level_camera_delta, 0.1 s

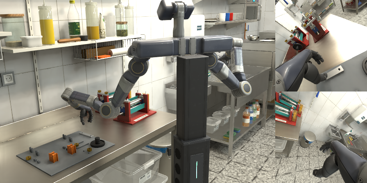R 559 407 1954, 0 100 0, -35 0 94, 70, tips 15 4 124, 24 89 126, 6 89 125, -10 41 65, -22 39 59. L -350 666 1767, 1 100 0, -59 1 -81, 39, tips 15 -20 124, 24 -74 125, 6 -74 125, -10 -40 66, -21 -39 59. Base. Camera 768, -1 26 97, 100 3 0

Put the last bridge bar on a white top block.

R500500500500500500501t500500500r500500499l500500500 L493531491500502500501t500500500i500499500m500500500r500500500l500500500 B500500500
